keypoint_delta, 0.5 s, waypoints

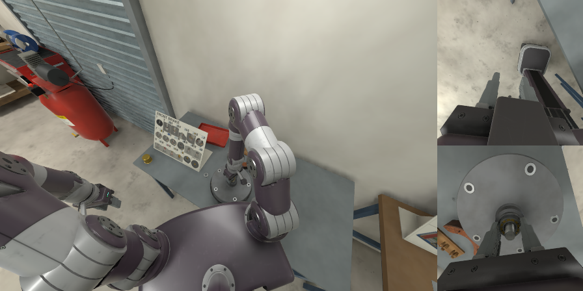R 77 780 339, 0 100 -1, -77 -1 -63, 38. L -429 613 151, 0 100 1, 98 0 19, 40. Base. Camera 931, 0 81 59, 100 0 0

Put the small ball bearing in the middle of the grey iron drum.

R501503499489500492511501510 L500500500500500499500500499 B500500500
